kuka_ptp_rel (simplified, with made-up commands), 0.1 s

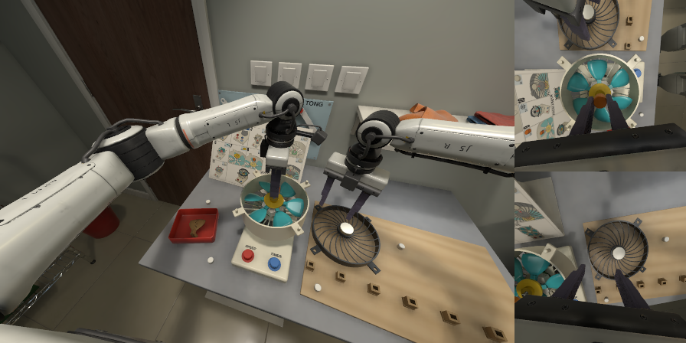R joints 99 34 -106 92 -83 79 -96, 495 -162 160, 0 0 -100, -46 -89 -1, 70. L joints 83 11 -75 77 -100 102 153, 502 24 200, 0 0 -100, -100 2 0, 29. Torso joints 390. Base. Head 10 42. Camera 152 15 585, 73 13 -67, 18 -98 0

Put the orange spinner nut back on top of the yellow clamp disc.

R: PTP_REL {A1 -1.42, A2 1.75, A3 -0.59, A4 0.25, A5 -1.30, A6 -1.38, A7 -5.31}
L: GRIP(0.0)
